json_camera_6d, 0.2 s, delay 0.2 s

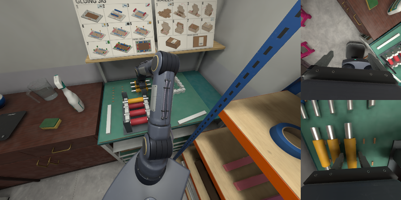R -74 -98 874, -5 47 88, 21 87 -45, 46. L -490 120 223, 0 66 75, 53 -64 56, 110. Base. Head -58 49. Camera 639, 0 -66 -75
{"right": {"position": [-0.074, -0.098, 0.874], "rotation": [0.975, -0.166, 0.145, 0.215, 0.866, -0.452], "gripper": 0.046}, "left": {"position": [-0.490, 0.120, 0.223], "rotation": [-0.847, -0.400, 0.349, 0.531, -0.638, 0.557], "gripper": 0.110}, "base": [0.000, 0.000, 0.000], "head": [-1.011, 0.854]}

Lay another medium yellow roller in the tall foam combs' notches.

{"right": {"position": [-0.074, -0.093, 0.884], "rotation": [0.976, -0.165, 0.145, 0.214, 0.867, -0.450], "gripper": 0.022}, "left": {"position": [-0.489, 0.120, 0.223], "rotation": [-0.847, -0.401, 0.349, 0.531, -0.639, 0.556], "gripper": 0.110}, "base": [0.000, 0.000, 0.000], "head": [-1.008, 0.852]}
